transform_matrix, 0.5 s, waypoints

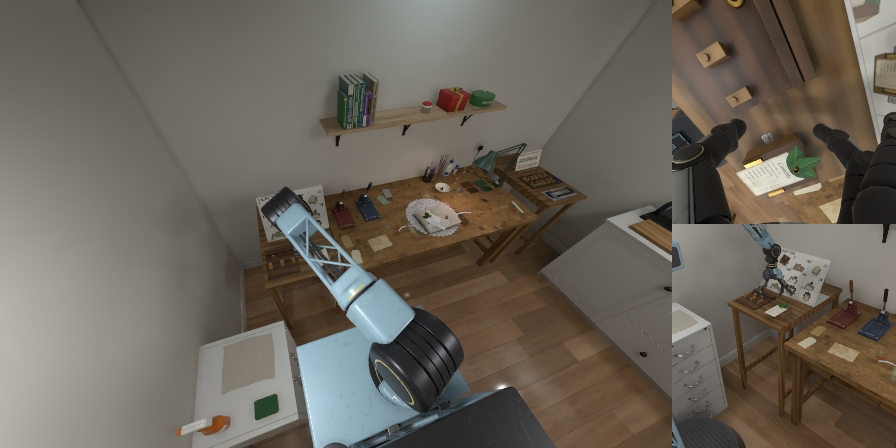R 840 141 929, 1 1 -100, 87 -50 0, 92, tips 0 -64 176, 30 125 157, 0 51 178, -30 119 162. Base. Camera 15 181 2044, 63 -20 -75, -30 -95 0
matrix: 0.496 0.868 0.006 0.840 0.868 -0.496 0.009 0.141 0.011 0.001 -1.000 0.929; gripper: 0.092; thumb: 0.000 -0.064 0.176; index: 0.030 0.125 0.157; middle: 0.000 0.051 0.178; ring: -0.030 0.119 0.162
base: 0.000 0.000 0.000

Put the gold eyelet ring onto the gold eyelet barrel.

matrix: -0.114 0.993 0.001 0.845 0.993 0.114 0.007 0.198 0.007 0.002 -1.000 0.922; gripper: 0.061; thumb: 0.000 -0.047 0.174; middle: 0.000 0.035 0.162; ring: -0.030 0.124 0.156
